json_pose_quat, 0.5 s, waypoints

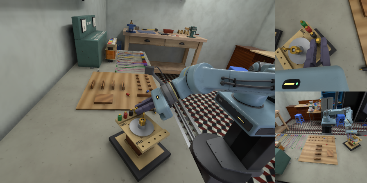R 757 285 119, 83 1 -56, 0 -100 -1, 10. Base. Camera 810 618 377, -11 -85 -51, -99 7 9
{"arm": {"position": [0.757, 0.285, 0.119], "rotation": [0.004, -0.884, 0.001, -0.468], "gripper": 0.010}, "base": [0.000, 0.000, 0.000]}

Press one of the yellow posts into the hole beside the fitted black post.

{"arm": {"position": [0.758, 0.285, 0.108], "rotation": [0.006, -0.884, 0.002, -0.467], "gripper": 0.000}}
